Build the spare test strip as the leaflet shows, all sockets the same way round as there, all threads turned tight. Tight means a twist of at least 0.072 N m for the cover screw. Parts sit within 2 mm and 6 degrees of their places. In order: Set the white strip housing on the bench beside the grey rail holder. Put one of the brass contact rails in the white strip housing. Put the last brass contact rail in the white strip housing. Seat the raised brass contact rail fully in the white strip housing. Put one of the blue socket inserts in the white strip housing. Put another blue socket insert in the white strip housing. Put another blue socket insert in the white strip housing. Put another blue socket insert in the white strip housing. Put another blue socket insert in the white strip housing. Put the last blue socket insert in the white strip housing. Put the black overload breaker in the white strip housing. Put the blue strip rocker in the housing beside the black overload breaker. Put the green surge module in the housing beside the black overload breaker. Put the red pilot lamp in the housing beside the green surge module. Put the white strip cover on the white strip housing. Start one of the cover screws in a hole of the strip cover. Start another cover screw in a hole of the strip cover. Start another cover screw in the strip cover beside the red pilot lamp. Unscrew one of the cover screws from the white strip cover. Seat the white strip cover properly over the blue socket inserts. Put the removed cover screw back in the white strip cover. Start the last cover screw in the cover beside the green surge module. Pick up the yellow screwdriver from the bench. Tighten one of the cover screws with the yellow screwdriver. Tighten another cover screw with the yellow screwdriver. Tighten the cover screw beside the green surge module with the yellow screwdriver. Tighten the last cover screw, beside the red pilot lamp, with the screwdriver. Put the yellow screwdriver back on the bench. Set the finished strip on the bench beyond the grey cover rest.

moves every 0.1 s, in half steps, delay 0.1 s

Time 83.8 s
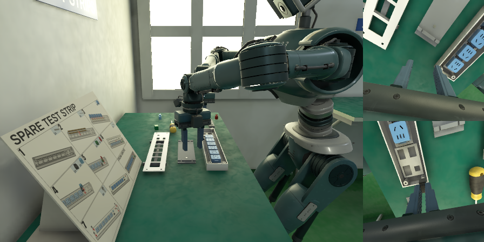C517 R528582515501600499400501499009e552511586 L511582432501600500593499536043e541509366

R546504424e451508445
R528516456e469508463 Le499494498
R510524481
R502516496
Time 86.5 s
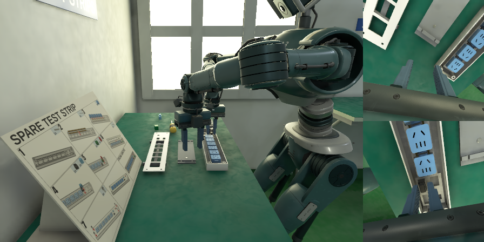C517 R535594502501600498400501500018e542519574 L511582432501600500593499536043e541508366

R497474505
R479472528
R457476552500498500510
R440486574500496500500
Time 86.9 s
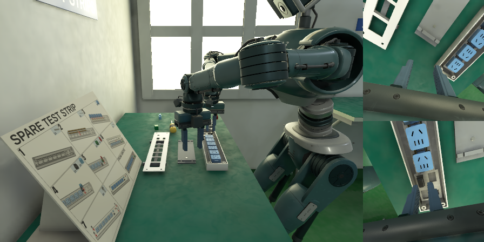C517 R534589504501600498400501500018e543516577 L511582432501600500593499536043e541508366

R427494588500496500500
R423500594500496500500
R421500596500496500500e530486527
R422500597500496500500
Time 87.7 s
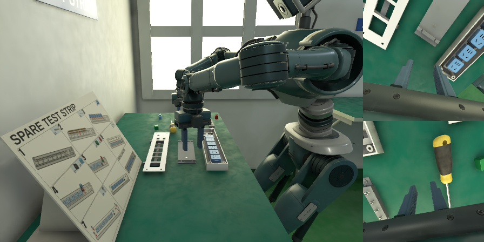C517 R502588544501600498400501494028e556512590 L511582432501600500593499536043e541508366

R421500596502494499500
R421500596503494500500
R424498593501496502500
R432498584501496502500
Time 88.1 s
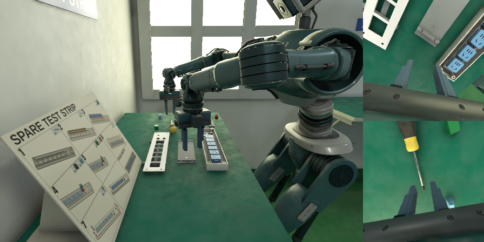C517 R485588565502600498400501490028e552513586 L511582432500600500593499536043e541508366

R440498569501496502500
R458500549
R473500530
R486500514
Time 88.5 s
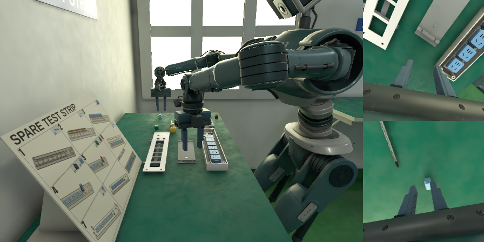C517 R472588580501600498401501488028e544516578 L511582432501600500593499536043e541508366

hold
hold
hold
R500508500
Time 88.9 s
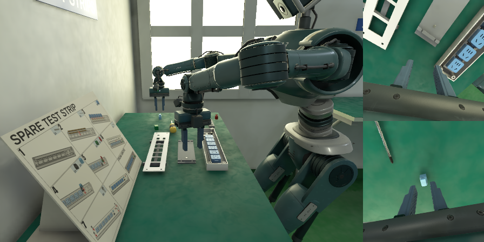C517 R471588582501600499401501488028e543517576 L511582432501600500593499536043e541508366

R500516500
R498526501
R498532501
R500528500
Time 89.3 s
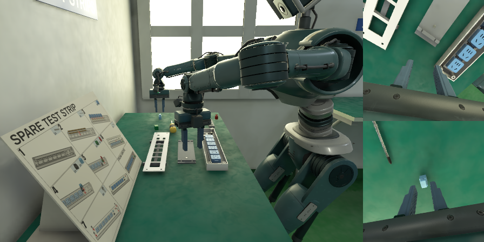C517 R471591583501600499401501488028e542518575 L511582432501600500593499536043e541508366

R500520500501502502500
hold
R501504502500500500500
R498500501
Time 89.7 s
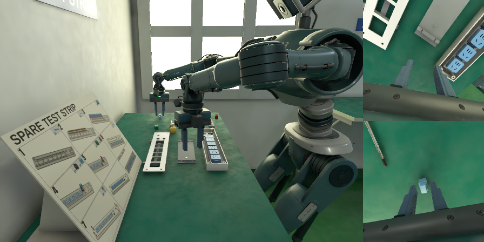C517 R471595583500600499401500489028e542521574 L511582432501600500593499536043e541508366

R500500500500500500472
hold
hold
hold
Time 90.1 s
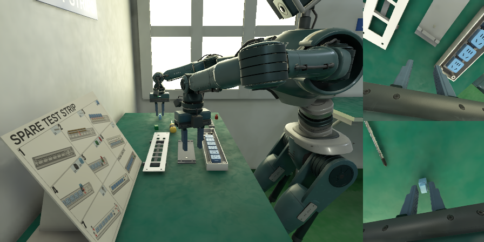C517 R471595583500600499401500489018e542521574 L511582432501600500593499536043e541508366

hold
hold
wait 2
R500484500
R500466497
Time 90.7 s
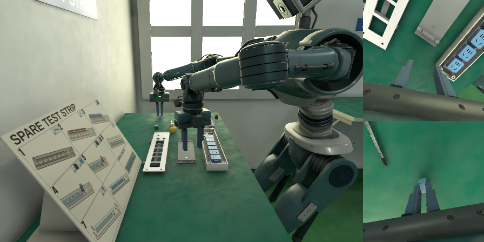C517 R471595583500600499401500489011e542521574 L511582432501600500593499536043e541508366

R510444487
R522434471e524454537
R544452444499502498500
R562480416499504498500
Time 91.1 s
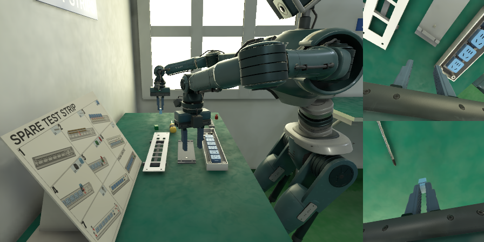C517 R473585580500600499401500489011e545514579 L511582432501600500593499536043e541508366

R574498401499504498500
R575500397499504498500
R577502393499504498500
R577502393499504498500
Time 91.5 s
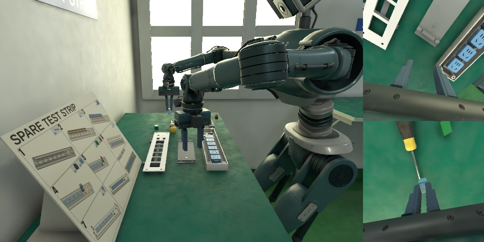C517 R487582560500600499400500492011e554510588 L511582432501600500593499536043e541508366

R577502393499504498500
R579502392500504500500e488496492
R577502393500504500500e479496484
R577500393499504498500e469500476
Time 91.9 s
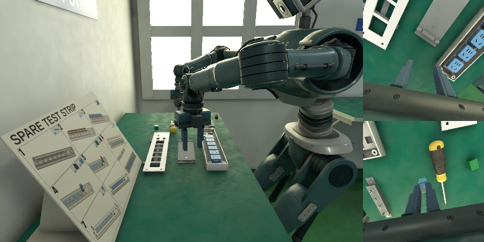C517 R504582536500600499400500495011e555510588 L511582432501600500593499536043e541508366

R577502393499504498500e463502466
R575502397500504500500e455502457
R567502406499504498500
R556504424499504498500
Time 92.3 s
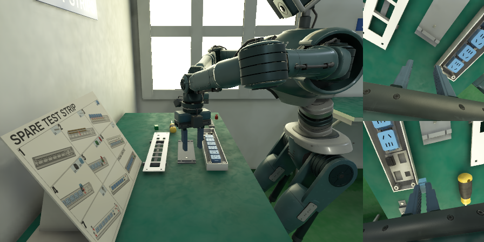C517 R521582513500600499400500497011e547509581 L511582432501600500593499536043e541508366

R537514451
R516524479
R503520495
hold
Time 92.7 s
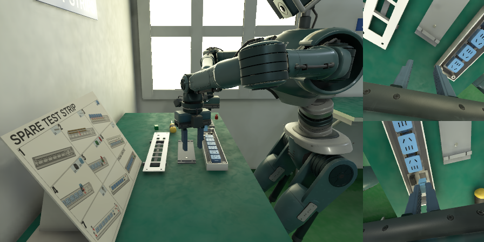C517 R529585502501600499400501499011e541512574 L511582432501600500593499536043e541508366

hold
hold
R500512500
R500524497
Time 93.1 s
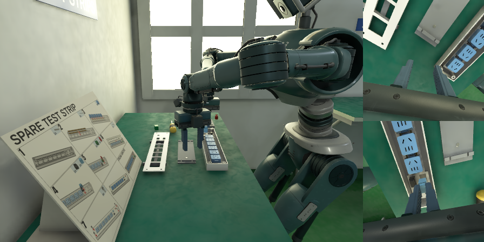C517 R529586502501600499400501499011e541513574 L511582432501600500593499536043e541508366

R500526497
R500520500
R500518500
R500514500
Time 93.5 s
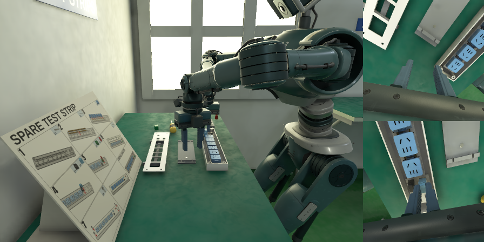C517 R529591502501600499400501499011e540515573 L511582432501600500593499536043e541508366

R500508500
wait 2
R500502500
R500502503
hold
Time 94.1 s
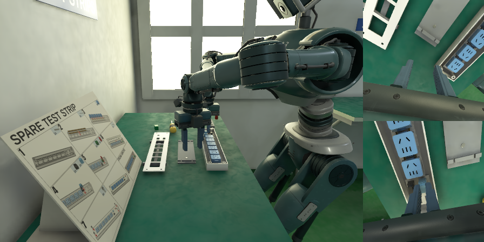C517 R529592501501600499400501499011e540516573 L511582432501600500593499536043e541508366

hold
hold
R500502500
hold
hold
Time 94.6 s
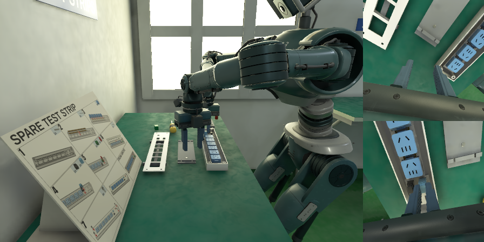C517 R529592502501600499400501499011e540516573 L511582432501600500593499536043e541508366

hold
R498504501
R498508501
R498508501
R498506501500500500510
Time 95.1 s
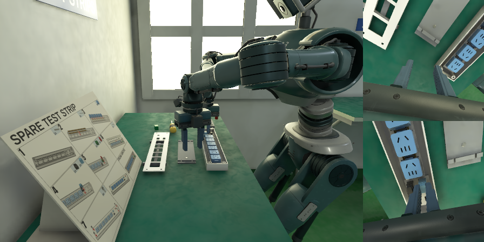C517 R529593502501600499400501499011e540517573 L511582432501600500593499536043e541508366

R498502501500500500507
hold
hold
R500500500
hold
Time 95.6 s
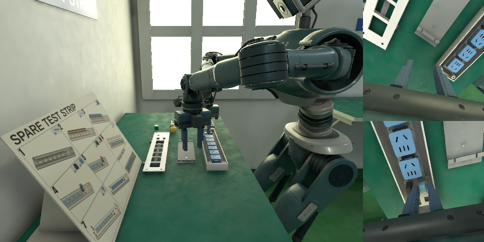C517 R529594502501600499400501499018e541517573 L511582432501600500593499536043e541508366

hold
R500488500
R494474502500502500500
R475470513500516500500
R451474529500532500522e510478515
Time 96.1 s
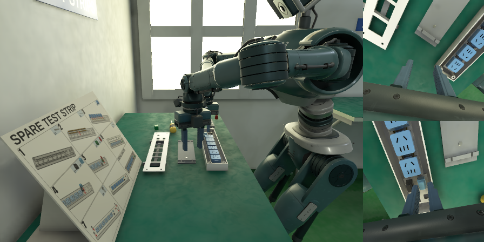C517 R528590503501600498400501501018e541516573 L511582432501600500593499536043e541508366

R422484545500546500500
R405494554500558500500
R396498559500564500500
R396498559500564500500
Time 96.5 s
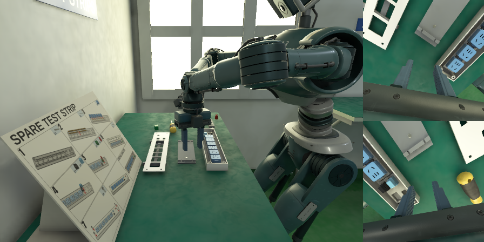C517 R510588513501600498408502538039e543513577 L511582432500600500593499536043e541508366

R396498559501562502500
R397500558503562500500
R397500558501562502500
R400498555501562502500
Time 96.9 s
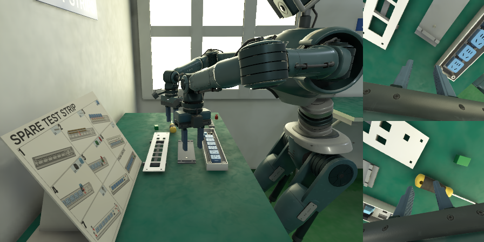C517 R488587526501600499435502576040e542514575 L511582432500600500593499536043e541508366

R414498549501554502500
R429500539501542502500
R454504526501528502500
R476508512501514502500
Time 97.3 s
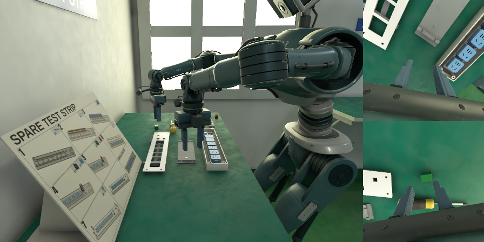C517 R470588536501600499467501595040e536516567 L511582432500600500593499536043e541508366

R488508505
hold
hold
hold
R500508500
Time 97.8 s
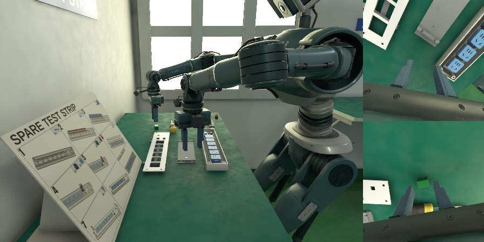C517 R468589537501600499471501596040e535517564 L511582432501600500593499536043e541508366

R502516499
R500528497500502500500
R500534497
R502534499
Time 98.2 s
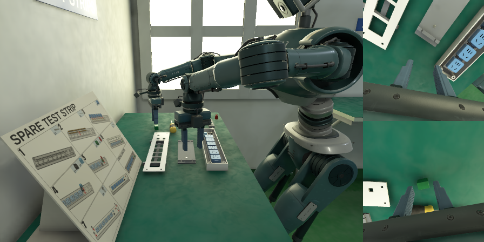C517 R468592537501600499472501596040e535518564 L511582432501600500593499536043e541508366

R500524500
hold
hold
hold
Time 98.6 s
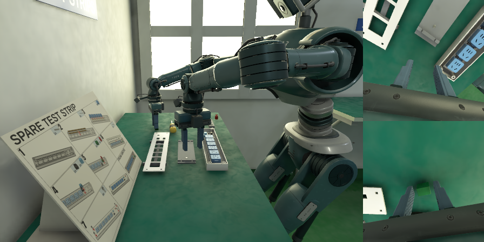C517 R469597537501600499472501596040e535521562 L511582432501600500593499536043e541508366

R500500500500500500460
hold
hold
hold
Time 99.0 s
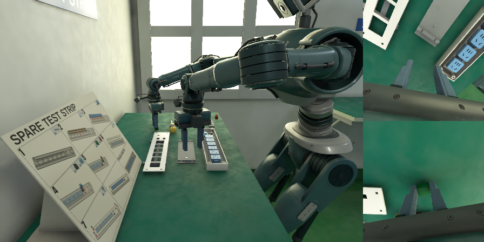C517 R469597537501600499472501596026e535521562 L511582432501600500593499536043e541508366

hold
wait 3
R500486500
R502468499
R515444496500502500500e505462522
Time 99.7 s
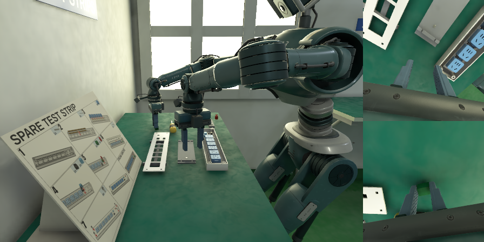C517 R469596536501600499472501596025e535521563 L511582432501600500593499536043e541508366

R535432489500504500500
R572450476500510500500
R604480465499514498500
R621498458500514497500
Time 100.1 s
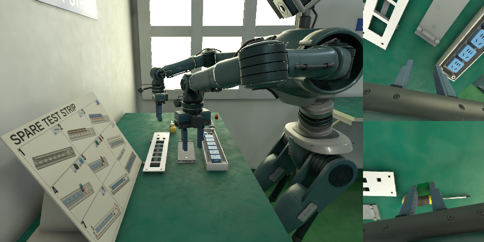C517 R476584533500600500475500597025e539513571 L511582432501600500593499536043e541508366

R623502456500514497500
R623502456499516498500
R623502456499516498500
R623502456500516497500
